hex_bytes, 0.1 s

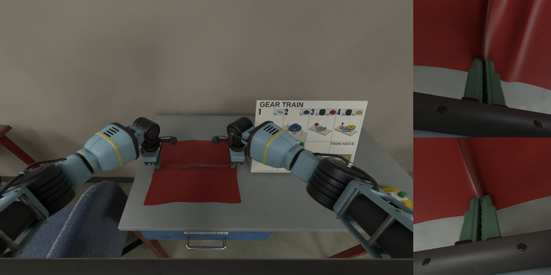R 115 612 445, -1 100 0, 0 0 100, 2. L -210 611 441, 0 100 -1, 0 -1 -100, 3. Base. Head 0 45. Camera 1428, 0 71 71, 100 0 0

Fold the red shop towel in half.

7FD7FB7AF800800800F9B8027FF7AF800800800F90800800800800800
